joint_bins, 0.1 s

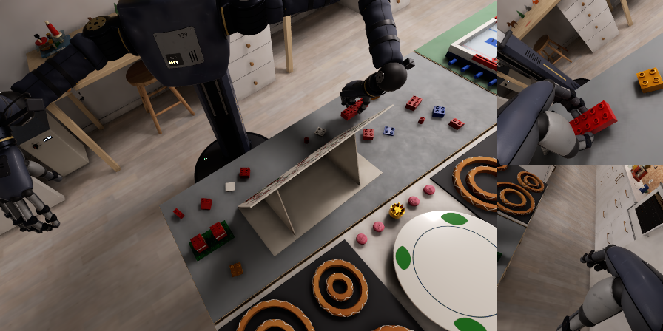R joints 86 44 -54 92 -111 91 -154, 610 -226 335, 0 0 -100, 97 25 0, 96, tips 15 -12 123, 21 106 124, 4 106 125, -13 107 122, -28 104 102. L joints 82 101 -104 101 106 -99 -150, 216 531 54, 0 0 -100, 84 54 1, 26, tips 15 -25 124, 23 -66 125, 7 -66 125, -10 -41 57, -21 -41 52. Torso joints 666. Base. Camera 893 267 796, -55 -12 -83, 4 98 -17

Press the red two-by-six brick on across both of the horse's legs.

129 128 128 128 128 129 128 255 128 128 128 128 128 128 128 128 128 128 128 128 128 128 128 137 134 131 137 136 125 148 30 128 128 128 128 128 128 128 128 128 128 128 128 128 128 128 127 128 128 128
